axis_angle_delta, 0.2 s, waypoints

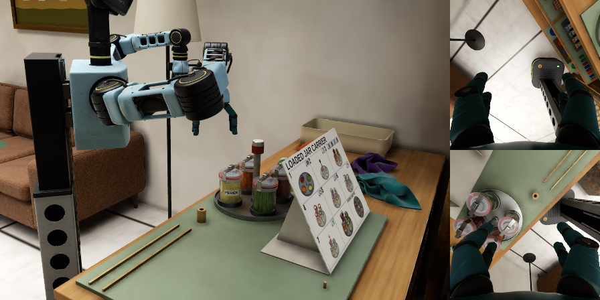R 361 -169 289, 0 0 -100, -99 13 0, 100, tips 19 -58 131, 19 58 131, -19 58 131, -19 -58 131. L 363 325 309, 0 0 -100, 0 -100 0, 112, tips 19 66 131, 19 -66 131, -19 -66 131, -19 66 131. Base. Camera 18 -1311 611, 30 90 -31, 95 -31 3

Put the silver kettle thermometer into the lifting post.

done
